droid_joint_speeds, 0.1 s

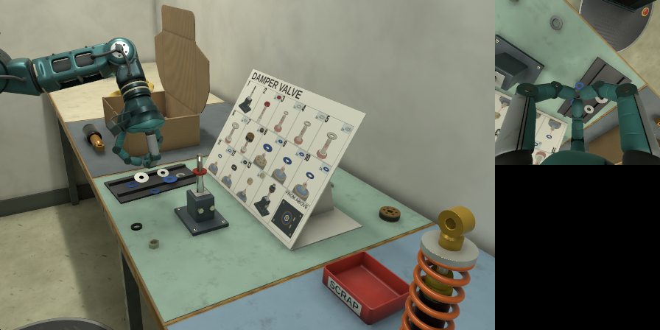R joints 35 -8 110 -37 -87 -113, 266 -211 94, 0 0 -100, 25 97 0, 10, tips 0 -13 136, 11 6 136, -13 7 136. Torso joints 813. Base. Camera -282 -906 501, 73 54 -42, 61 -80 3

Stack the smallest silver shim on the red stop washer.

[0.51, 0.48, 0.05, 0.33, -0.09, -1.01, 1.00, 0.000, 0.000, 0.000, 0.000, 0.000, 0.000, 0.000, 0.000, 0.000, 0.000, 0.000, 0.000, 0.00]
